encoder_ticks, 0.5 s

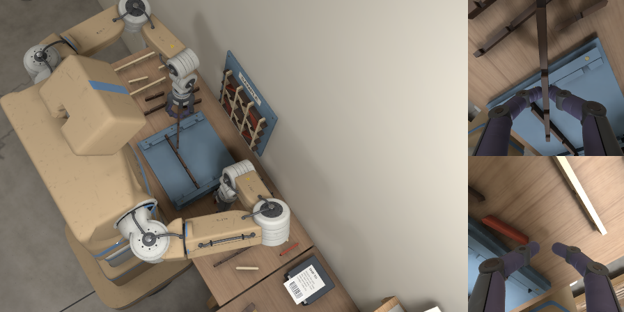R joints 97 28 -125 116 -58 -1 -54, 289 -225 919, -12 2 -99, -67 -74 6, 15, tips 0 -16 146, 0 15 146. L joints 91 14 -108 95 -71 5 -42, 348 129 943, -10 -4 -99, 84 -54 -6, 2, tips 0 9 145, 0 -10 146. Torso joints 602. Base. Camera -25 -498 2444, 28 25 -93, 83 -55 10
3151,2368,627,3367,1385,2033,1432,15,0,-16,146,0,15,146,3082,2205,821,3129,1242,2102,1572,2,0,9,145,0,-10,146,602,0,0,2048

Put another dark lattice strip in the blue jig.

3149,2555,622,3331,1338,2055,975,15,0,-16,146,0,15,146,3054,2033,844,3005,1270,2090,1882,0,0,-11,135,0,19,129,599,0,0,2048
